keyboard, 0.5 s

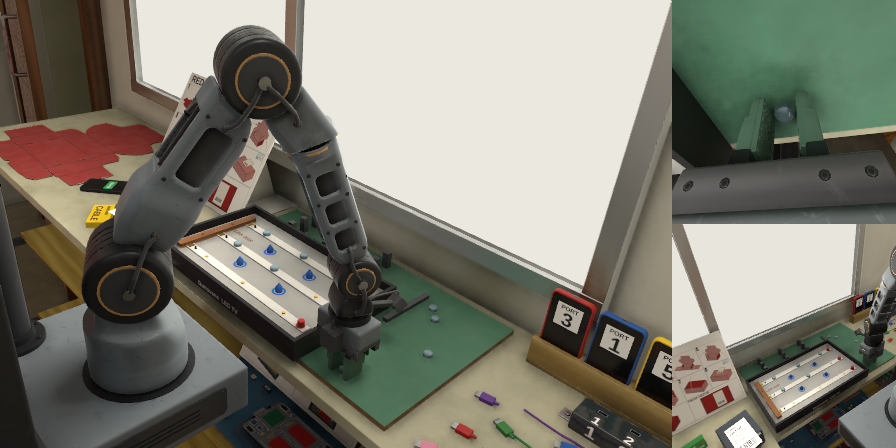R 58 674 774, 0 100 0, 69 0 -72, 24. Base. Camera 698, 3 47 88, 100 -6 0

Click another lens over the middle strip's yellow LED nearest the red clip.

> f1 x24
